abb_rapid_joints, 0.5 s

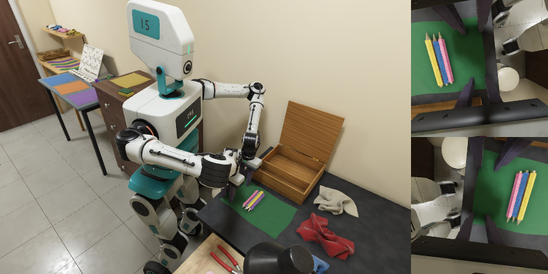R joints 93 5 -120 106 85 -61 29, 325 7 14, 0 -1 -100, 95 -30 0, 33. L joints 85 37 -112 115 75 -69 -26, 369 143 15, 0 0 -100, -95 30 0, 31. Torso joints 369. Base. Camera 543 -703 883, -35 74 -58, 91 42 0
T_ROB_R: MoveAbsJ [93.0,4.9,-119.6,106.1,84.8,-61.4,29.1], vmax, fine, tool0;
T_ROB_R: g_MoveTo 32.8;
T_ROB_L: MoveAbsJ [85.2,37.5,-111.9,115.0,75.2,-69.4,-26.4], vmax, fine, tool0;
T_ROB_L: g_MoveTo 30.9;
Set_torso [368.8];
Set_base [0.0,0.0,0.0];

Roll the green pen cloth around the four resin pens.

T_ROB_R: g_MoveTo 29.8;
T_ROB_L: MoveAbsJ [85.0,37.4,-112.0,114.9,75.1,-69.4,-26.4], vmax, fine, tool0;
Set_base [0.0,-0.1,0.0];
